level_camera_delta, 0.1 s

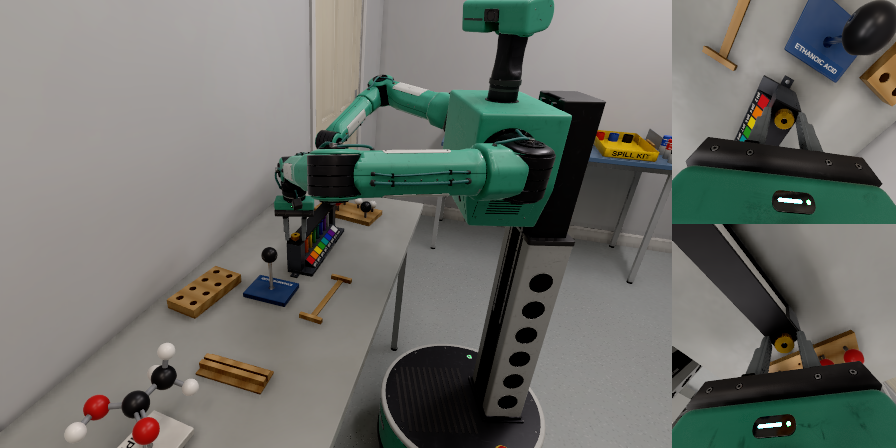R -16 597 1375, 1 100 -1, -69 1 72, 37. L -109 597 1099, 0 100 0, -100 0 0, 37. Base. Camera 722, 1 45 89, 100 -2 0

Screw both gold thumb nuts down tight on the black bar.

R500500500500500500500 L500500500500500500500 B500500500
